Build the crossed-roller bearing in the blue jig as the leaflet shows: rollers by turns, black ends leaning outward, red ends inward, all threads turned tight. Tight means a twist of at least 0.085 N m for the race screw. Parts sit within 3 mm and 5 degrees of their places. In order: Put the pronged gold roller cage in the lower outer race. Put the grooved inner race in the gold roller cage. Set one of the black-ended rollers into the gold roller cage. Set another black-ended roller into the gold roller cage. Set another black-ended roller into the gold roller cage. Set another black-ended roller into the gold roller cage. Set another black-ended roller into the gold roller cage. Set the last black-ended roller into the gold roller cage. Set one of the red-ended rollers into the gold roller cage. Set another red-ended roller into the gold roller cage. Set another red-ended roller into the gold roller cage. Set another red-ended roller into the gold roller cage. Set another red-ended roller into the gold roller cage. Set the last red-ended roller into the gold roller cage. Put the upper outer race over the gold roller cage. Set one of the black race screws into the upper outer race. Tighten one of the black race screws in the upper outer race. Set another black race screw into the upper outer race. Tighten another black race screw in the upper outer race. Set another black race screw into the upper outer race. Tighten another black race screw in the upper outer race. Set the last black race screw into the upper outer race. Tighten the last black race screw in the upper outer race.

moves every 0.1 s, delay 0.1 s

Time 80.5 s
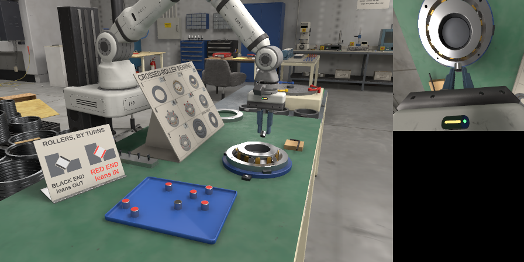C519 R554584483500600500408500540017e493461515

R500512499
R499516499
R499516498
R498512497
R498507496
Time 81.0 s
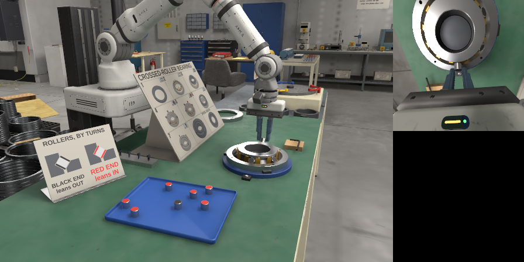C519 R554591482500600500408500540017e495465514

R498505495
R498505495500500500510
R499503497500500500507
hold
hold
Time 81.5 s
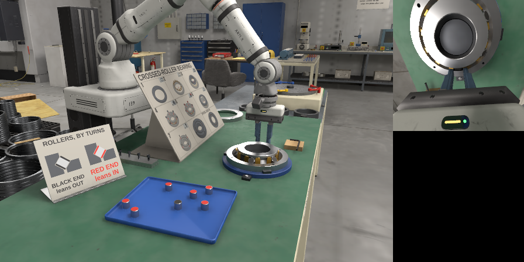C519 R553593480500600501408500540024e496467512

hold
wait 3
R500491502
R499482502500501499508
R491478492503505498500
R481482480507510497500
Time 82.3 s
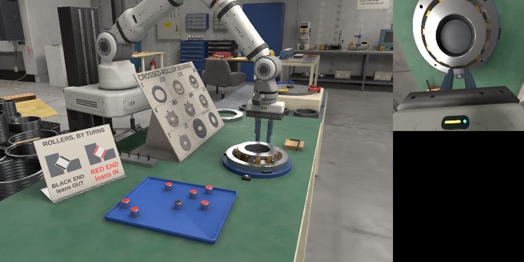C519 R553590480501600500409501541024e494464513

R473490467509513495500
R468498462510515494500
R467502459510516493500
R467503459509516493500
R467503458508515493500
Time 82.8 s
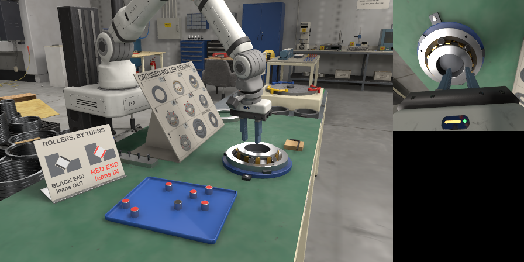C519 R539585464512598514421500561032e482461500

R467502458508515492500
R468502458508516491500
R468502457507516491500
R468502457506516490500
R468502457506516490500
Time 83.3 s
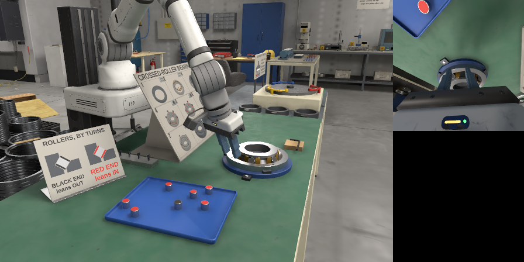C519 R522587441531592523441500581032e467465483

R468502456506516490500
R468502456505515489500
R468502455504515489500
R468501455503516489500
R469501457503515489500
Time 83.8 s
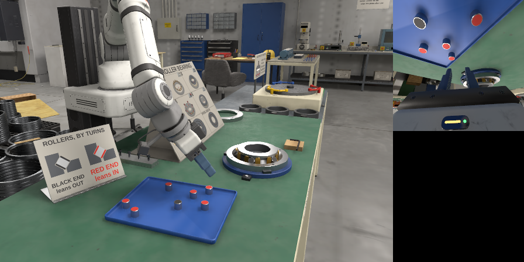C519 R505588418554582520466500594032e451474470

R471501460502514490500
R478501469501511492500
R485500479500508495500
R493500490
R498500497500501499500
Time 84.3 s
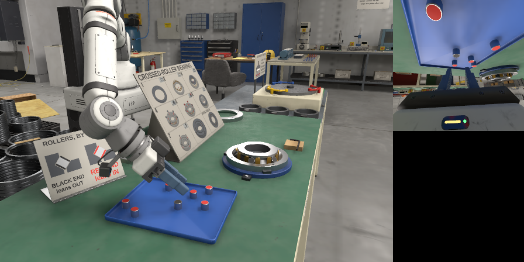C519 R492588400570571508488500599032e438482462

hold
hold
hold
R499508501
R497516502
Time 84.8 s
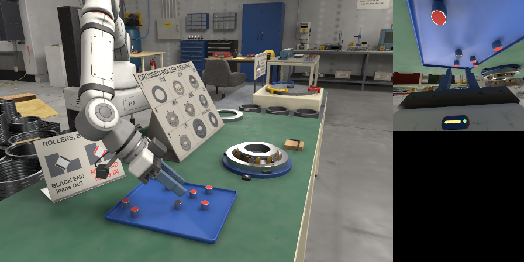C519 R492588399570571508489500599032e437483462

R497519502
R498517502
R499513501
R499509500
hold
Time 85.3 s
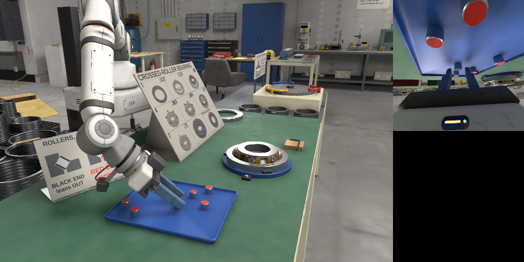C519 R491597400570571508489500599032e437488460

R500501500
hold
R500500500500500500481
hold
hold
R500499500
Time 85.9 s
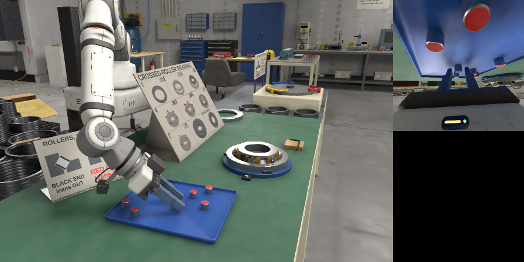C519 R490598400570571508489500599025e437489460

hold
hold
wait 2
R500490500
R501480501
R507469507500500502500
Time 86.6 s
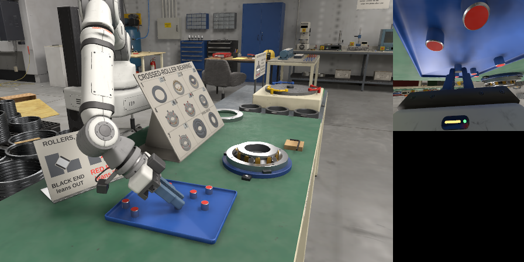C519 R491597400570571508489500599017e437488460

R516465515500500505500
R528475524499500508500
R537490532499500511500
R541500535499500512500
R542501536499500512500
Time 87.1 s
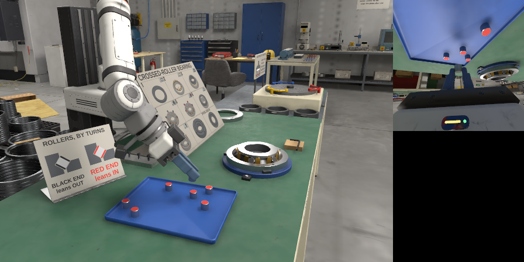C519 R501584409562578507490500599017e446472469

R541500536499500512500
R541500535499500512500
R542500535499499512500
R542500536499499512500
R541500535499500512500
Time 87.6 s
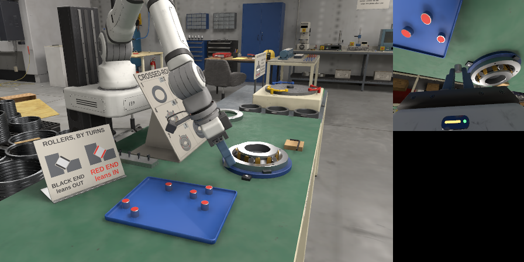C519 R523584428544590505489500599017e464465481

R541500535499501512500
R541499535499500512500
R541499535499500512500
R541499535498500512500
R541500535498500512500
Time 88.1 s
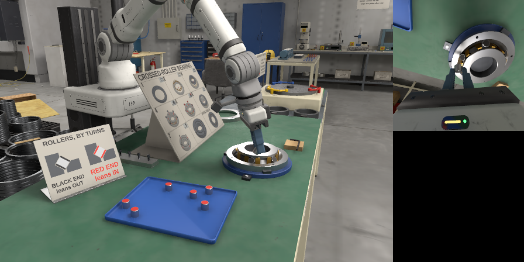C519 R545584446523597503489500599017e481465495

R539499533499500512500
R535499531499501511500
R527499523499501508500
R519499516500500505500
R509499508
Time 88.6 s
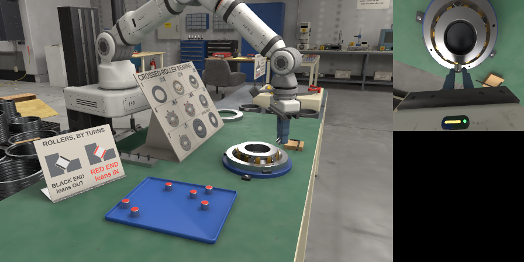C519 R564584463503600500489501599017e496474506

hold
hold
hold
hold
R499506500
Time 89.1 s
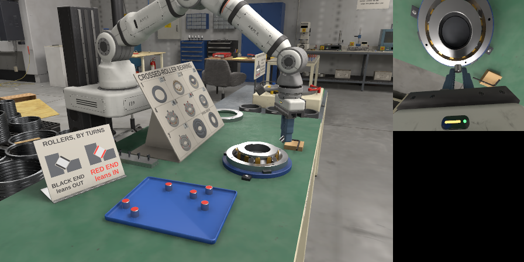C519 R567584465501600500489500599017e498476507

R498512500
R498516500
R497516500
R496512499
R495509499
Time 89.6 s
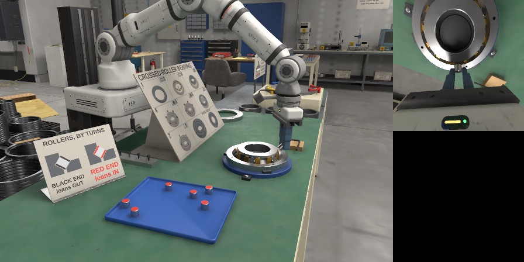C519 R566591465501600500489500599017e499479506

R495506500
R496505500500500500510
R497502500500500501507
R499501500
hold
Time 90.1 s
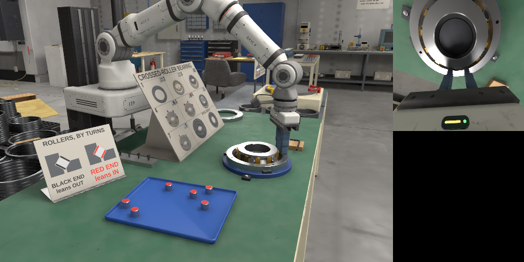C519 R564593465501600500489500599027e499480505

hold
hold
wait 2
R501491501
R501482499500500499500
R493478491500496498500
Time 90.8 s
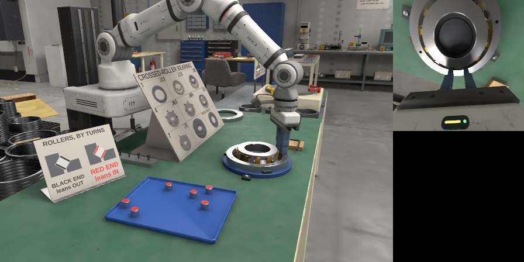C519 R564592465500600500489500599024e499479505

R482480481500491497508
R471489473501488495500
R463499468501486495500
R459504466502485495500
R459505466502484495500
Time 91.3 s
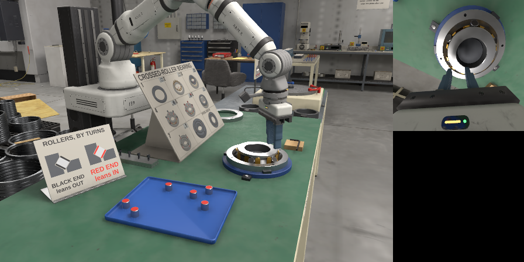C519 R553585454507600502473500596032e490471500

R459504466502484494500
R459504466502484495500
R459504466503485495500
R459505467503485495500
R459504466503484495500
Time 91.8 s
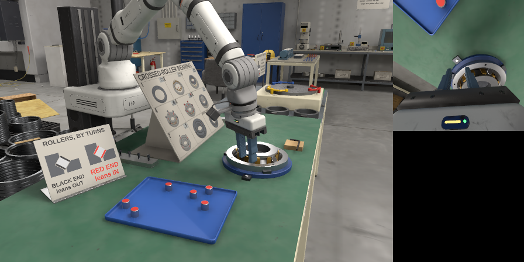C519 R532588436515598509447500585032e477470487

R459504467503484496500
R461504469504485496500
R464504472504487497500
R473502478502490498500
R482502485501493499500
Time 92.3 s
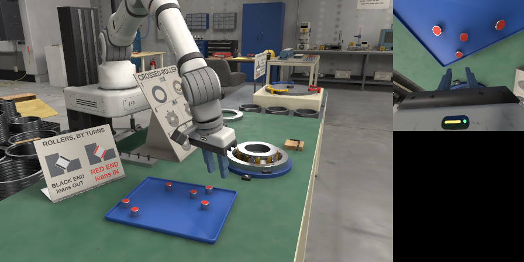C519 R511590419518596521426500568032e464478474

R491501493501496499500
hold
hold
hold
R500499500
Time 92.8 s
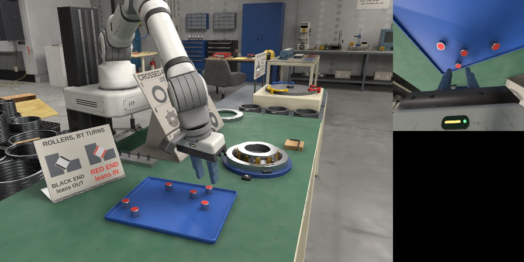C519 R506591415519595523422500562032e461481471

hold
hold
hold
R500508499
R499515499
R499519499
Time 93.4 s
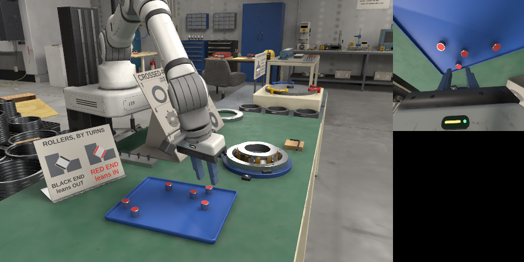C519 R506592415518596523422500562032e461481470

R499518499
R499513499
R500508500
R500503500
hold
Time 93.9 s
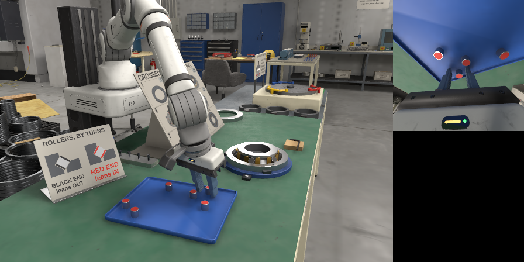C519 R506600415518595523422500563032e462487469

R500500500499500500481
hold
R500500500500500500500
hold
hold
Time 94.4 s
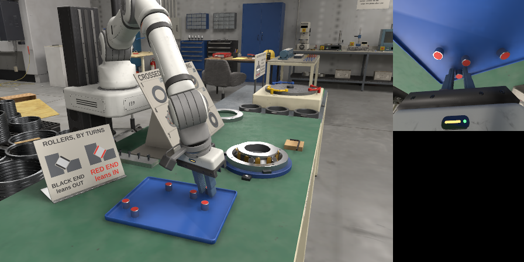C519 R506600415518596523422500563017e462487469

hold
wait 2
R500491500
R500481501
R503469505497501502500
R506465512495502504500
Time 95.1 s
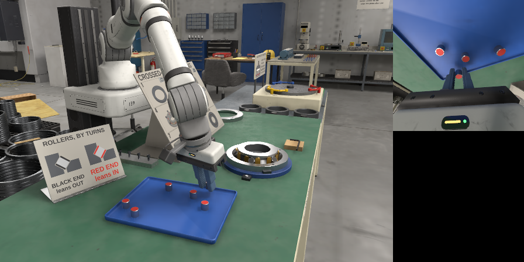C519 R506595415518596522422500563017e462484469

R512473519491504508500
R516487525489505511500
R519496528487506512500
R519498529487506512500
R518498529487506513500
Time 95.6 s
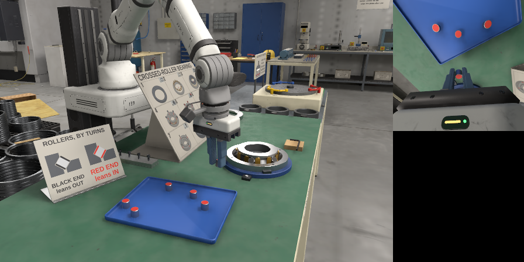C519 R514585426503600503428500569017e469468482

R518497528488506513500
R518498528488506513500
R517497528488506514500
R517497529488507514500
R517496528489507513500
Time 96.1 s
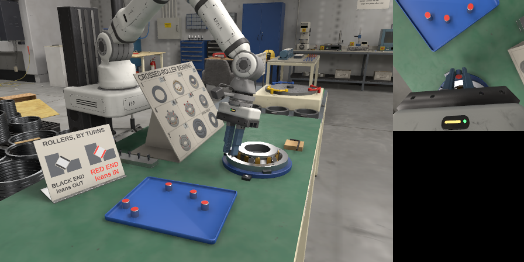C519 R523584441478596481435500576017e482464497

R514497523491505511500
R510498516494503509500
R505499508497502505500
hold
hold
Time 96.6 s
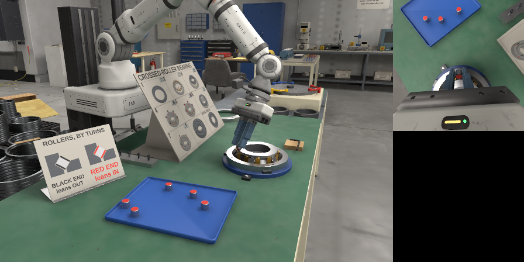C519 R529583450463588472441500581017e492468506

hold
R500500501
hold
hold
hold
R500506500
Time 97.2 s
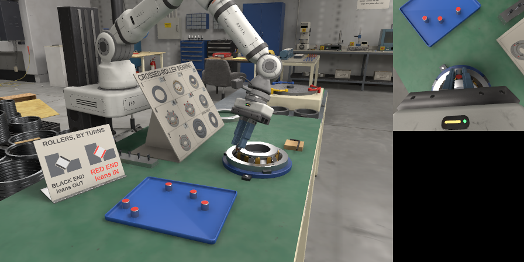C519 R529583451463589472441500581017e493468506

R501512501
R501516501
R502515501
R502512501
R502508502500500500510
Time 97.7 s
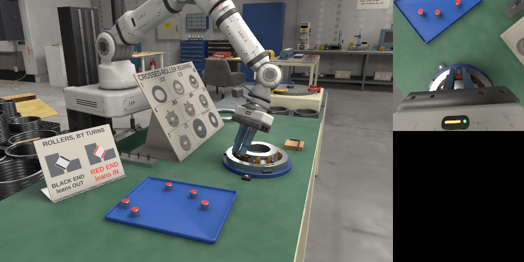C519 R529590451463589472441500581017e494472505

R501504501500500500507
hold
hold
hold
hold
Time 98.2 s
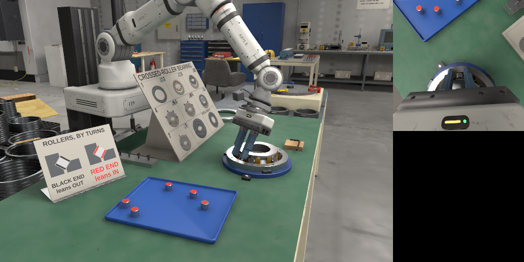C519 R530591451463589472441500581024e495474505

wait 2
R498492499
R494484496501500499508
R484482486503497496500
R474486476505495494500
R466494469507493492500
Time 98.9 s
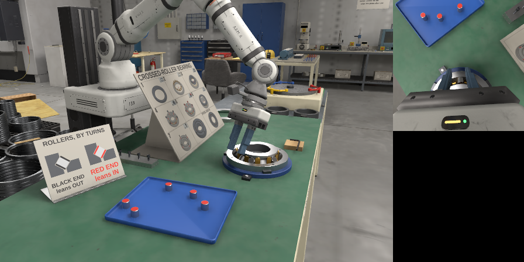C519 R525586447467591474439500579032e492469504

R464501466508492490500
R463505465509491490500
R463504465509491490500
R463504465509491491500
R463504465509491491500
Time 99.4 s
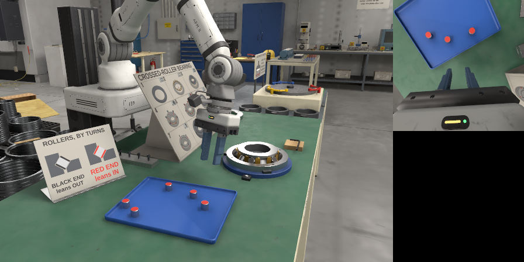C519 R506587429486598485427500569032e475462491

R463504465510491491500
R462504465511491492500
R462503465511490492500
R462503466511490492500
R462503466511491493500
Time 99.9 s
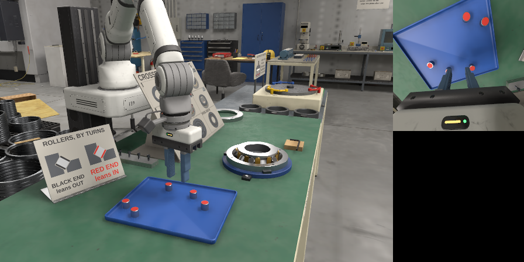C519 R486589410502600503417500556032e458468476

R463503466511491493500
R464503467510491494500
R466502471510492495500
R474502478508494496500
R483501485505496497500
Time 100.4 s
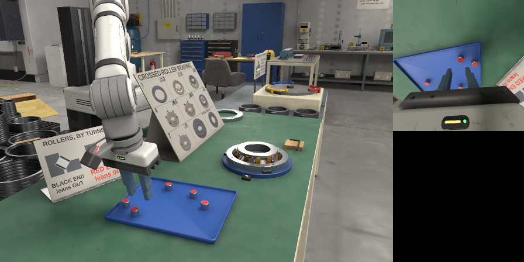C519 R467590394511597524410500543032e443488462

R492500493
R498500498
hold
hold
hold
hold
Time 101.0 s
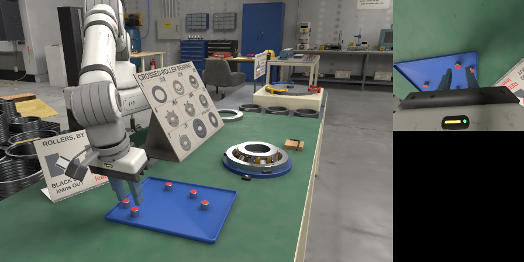C519 R464590391512596527408500540032e440496459

R501507500
R501515499
R501520499500500501500
R501519500
R500513500
R500508500
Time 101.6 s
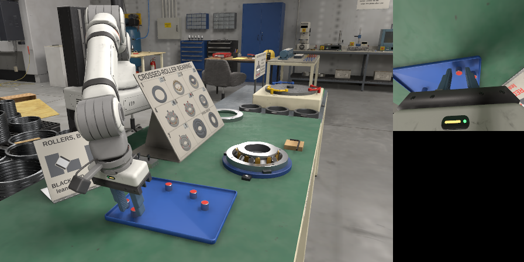C519 R465598391511596527408499540032e441501458

R500503500
hold
R500500500500500500481
hold
hold
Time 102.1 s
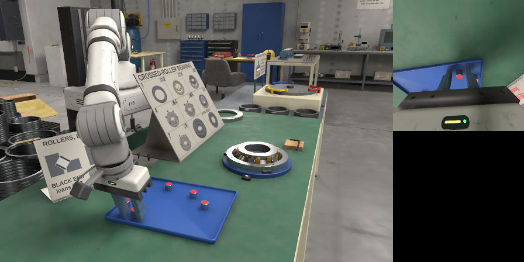C519 R465600391511596527408499540031e441503457

hold
hold
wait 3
R500490501
R501480501
R506468505499498501500
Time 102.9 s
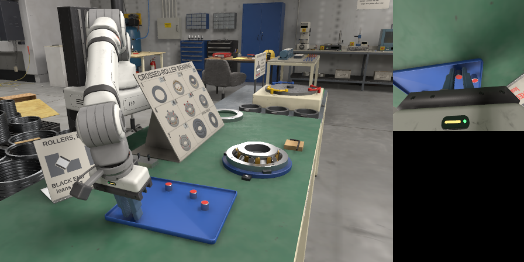C519 R465599391511596527409499540017e441502458

R514465511497497502500
R528474518493495503500
R539488525490493503500
R544497529489492504500
R544498529488492504500
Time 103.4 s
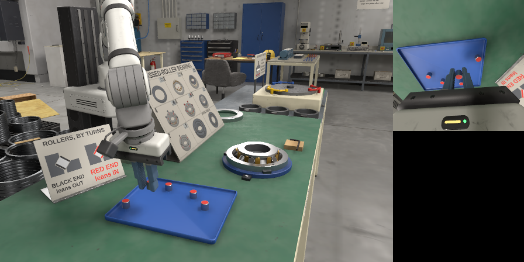C519 R476586397506598518406499534017e448482465

R544499528488492503500
R545499528488491503500
R545499528488491503500
R545498528488492502500
R545497528488492501500
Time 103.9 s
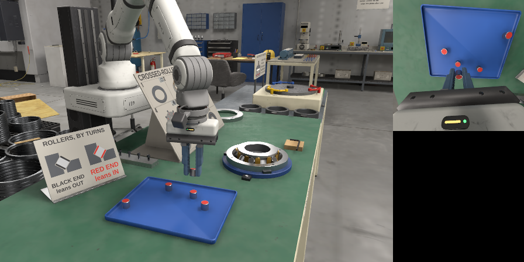C519 R499585413498600496402499519017e464468479

R545498528488492501500
R546498528488492501500
R546498527488492501500
R546497527488492500500
R545498527488492500500
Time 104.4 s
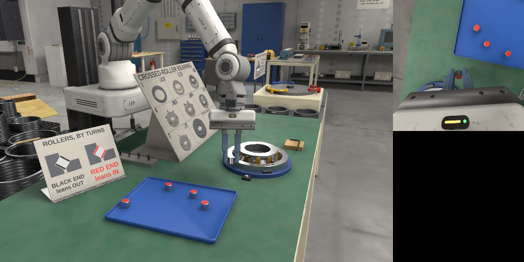C519 R524584427499597474400500504017e478463493

R544497526488492499500
R540498524489492499500
R531498519492494499500
R520499513495496499500
R510499506497498499500
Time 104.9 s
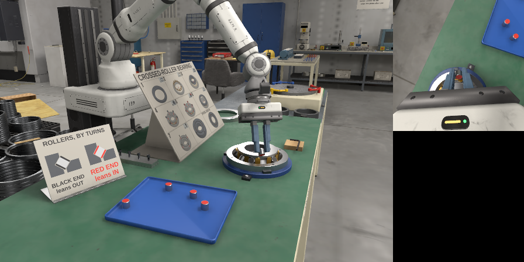C519 R545583441504590456400500490017e489464505

R503499501
hold
hold
hold
R499505501
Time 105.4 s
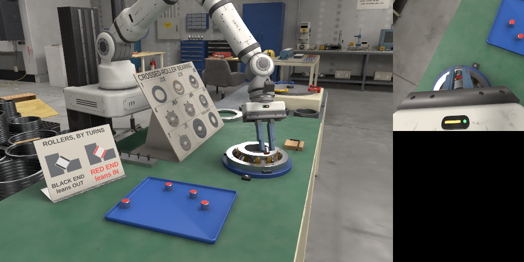C519 R548583442506588454401501489017e490464507

R499511501500501501500
R499515502
R500515502
R499512503
R500508503500500499510
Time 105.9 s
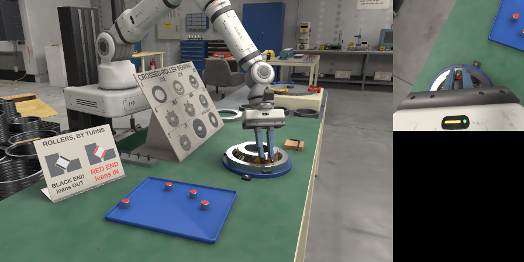C519 R548589443505588454401500490017e492467506

R500504502500500500507
hold
hold
hold
hold
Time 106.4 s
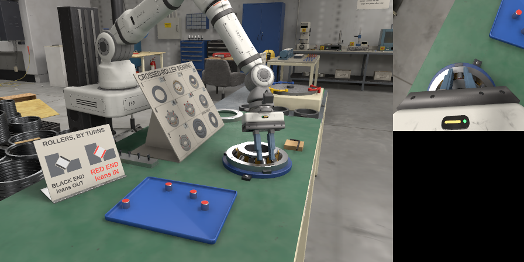C519 R548591444505589454401500490024e493469506

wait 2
R499491497
R496483492500499500508
R485484481502497500500
R472491471504495500500
R463498464504494500500
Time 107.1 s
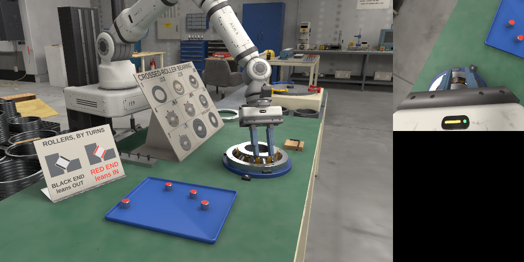C519 R544586438506589455401500487032e490465504

R460503463505493501500
R459506463505493501500
R459506462505493501500
R459506462505493501500
R460505463505493502500
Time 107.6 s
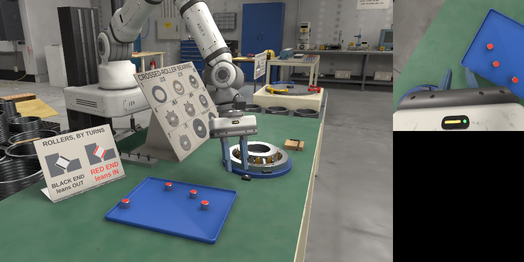C519 R522588418510593465403500475032e476465490

R461506465504493502500
R464505467504493502500
R472503474503495501500
R481502483502496501500
R491501492
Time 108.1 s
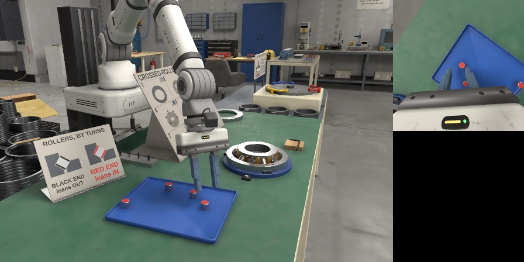C519 R505590401511596472406500465032e465470478

hold
hold
hold
hold
R500507500
